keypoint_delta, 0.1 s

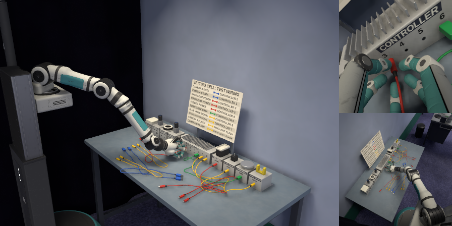R 72 894 1784, 69 45 56, -35 89 -29, 31, tips 0 -24 147, 23 -7 146, 14 19 147, -14 19 146, -22 -7 146. Base. Camera 1748, 0 34 94, 100 0 0

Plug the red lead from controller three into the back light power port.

R499498499502495502499503500t500500500i500500500m500500500r500500500l500500500 B500500500
